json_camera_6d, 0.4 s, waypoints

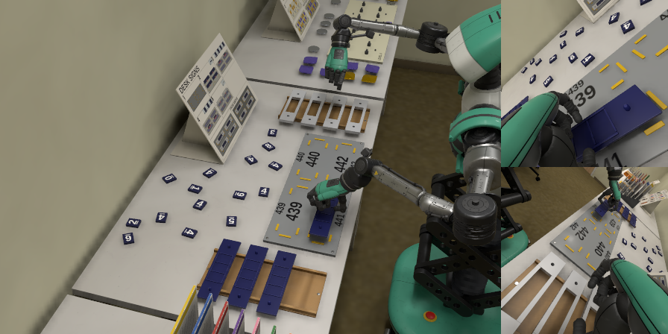R 321 -291 2179, 2 78 62, -20 61 -76, 30, tips 16 16 107, 16 77 107, 6 44 74, -10 40 66, -21 39 60. L 224 127 1789, 0 79 61, 95 18 -24, 25, tips 17 -20 107, 17 -74 108, 6 -45 63, -10 -43 57, -22 -41 51. Base. Camera 2023, 0 -79 -62
{"right": {"position": [0.321, -0.291, 2.179], "rotation": [0.980, 0.110, -0.167, -0.199, 0.613, -0.765], "gripper": 0.030, "thumb": [0.016, 0.016, 0.107], "index": [0.016, 0.077, 0.107], "middle": [0.006, 0.044, 0.074], "ring": [-0.010, 0.040, 0.066], "little": [-0.021, 0.039, 0.060]}, "left": {"position": [0.224, 0.127, 1.789], "rotation": [0.300, -0.584, 0.754, 0.954, 0.184, -0.237], "gripper": 0.025, "thumb": [0.017, -0.020, 0.107], "index": [0.017, -0.074, 0.108], "middle": [0.006, -0.045, 0.063], "ring": [-0.010, -0.043, 0.057], "little": [-0.022, -0.041, 0.051]}, "base": [0.000, 0.000, 0.000]}

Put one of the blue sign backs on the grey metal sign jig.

{"right": {"position": [0.321, -0.291, 2.179], "rotation": [0.980, 0.113, -0.165, -0.200, 0.616, -0.762], "gripper": 0.030, "thumb": [0.016, 0.016, 0.107], "index": [0.016, 0.078, 0.107], "middle": [0.006, 0.044, 0.074], "ring": [-0.010, 0.040, 0.066], "little": [-0.020, 0.039, 0.060]}, "left": {"position": [0.227, 0.133, 1.805], "rotation": [0.294, -0.582, 0.759, 0.956, 0.185, -0.228], "gripper": 0.010, "thumb": [0.017, -0.030, 0.104], "index": [0.018, -0.064, 0.104], "middle": [0.006, -0.045, 0.063], "ring": [-0.010, -0.043, 0.057], "little": [-0.021, -0.041, 0.052]}, "base": [0.000, 0.000, 0.000]}
